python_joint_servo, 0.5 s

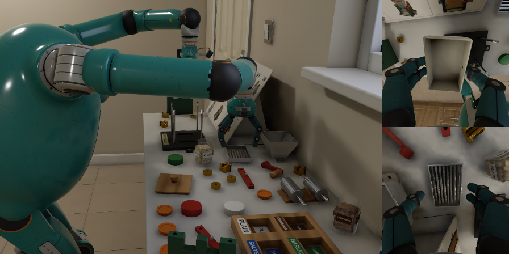R joints 92 59 -69 88 -91 87 76, 548 -209 875, -1 0 -100, -89 45 1, 83, tips 0 -51 146, 12 50 147, -12 50 147. L joints 116 44 -75 91 -81 97 -46, 499 50 1009, 4 8 -100, -47 -88 -9, 66, tips 0 43 145, 12 -40 146, -12 -40 146. Torso joints 434. Base. Camera -103 -1102 1284, 45 84 -32, 89 -46 2
right.servo_j([1.610, 1.028, -1.207, 1.542, -1.596, 1.525, 1.329])
right.gripper.move(0.083)
right.move_thumb(0.000, -0.051, 0.146)
right.move_index(0.012, 0.050, 0.147)
right.move_middle(-0.012, 0.050, 0.147)
left.servo_j([2.033, 0.767, -1.303, 1.582, -1.410, 1.688, -0.799])
left.gripper.move(0.066)
left.move_thumb(0.000, 0.043, 0.145)
left.move_index(0.012, -0.040, 0.146)
left.move_middle(-0.012, -0.040, 0.146)
torso.move(0.434)
base.move(0.000, 0.000, 0.000)

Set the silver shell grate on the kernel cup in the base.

right.servo_j([1.611, 1.029, -1.207, 1.546, -1.597, 1.525, 1.332])
right.gripper.move(0.092)
right.move_thumb(0.000, -0.055, 0.146)
right.move_index(0.012, 0.054, 0.147)
right.move_middle(-0.012, 0.054, 0.147)
left.servo_j([2.039, 0.628, -1.320, 1.604, -1.412, 1.652, -0.518])
left.gripper.move(0.051)
left.move_thumb(0.000, 0.009, 0.137)
left.move_index(0.012, -0.012, 0.141)
left.move_middle(-0.012, -0.012, 0.140)
